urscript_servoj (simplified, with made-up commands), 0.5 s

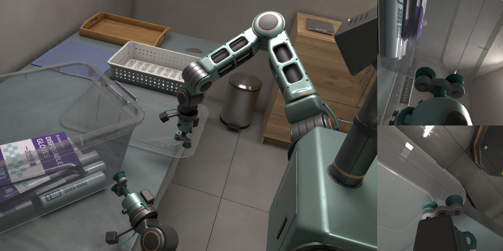R joints 138 50 20 117 52 -14 89, 438 -400 34, -1 0 -100, -82 57 1, 40. L joints 74 24 61 119 -69 39 -50, 529 -33 146, 79 -59 15, -11 10 99, 40. Torso joints 539. Camera 289 591 817, 11 -81 -58, -96 -24 15
right: servoj([2.4115, 0.8663, 0.3517, 2.0459, 0.9028, -0.2396, 1.5476])
right: rq_move(0)
left: servoj([1.2918, 0.4180, 1.0619, 2.0805, -1.2101, 0.6842, -0.8706])
left: rq_move(0)
set_torso([0.539])

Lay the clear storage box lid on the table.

right: servoj([2.6890, 0.8832, 0.3692, 2.1701, 1.0626, -0.3998, 1.5965])
left: servoj([1.2937, 0.4188, 1.0625, 2.0815, -1.2085, 0.6861, -0.8691])
set_torso([0.538])
